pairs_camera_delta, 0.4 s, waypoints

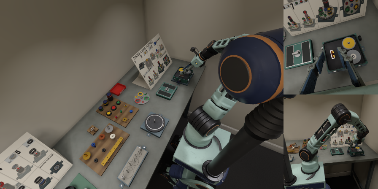R 331 -185 1073, -40 36 84, 52 -66 54, 44. Base. Camera 809, -10 -67 -74

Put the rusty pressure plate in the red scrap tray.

position x=-4 y=+11 z=+19 grip=-28 | base forward=+0 left=+0 turn_left=+0.0
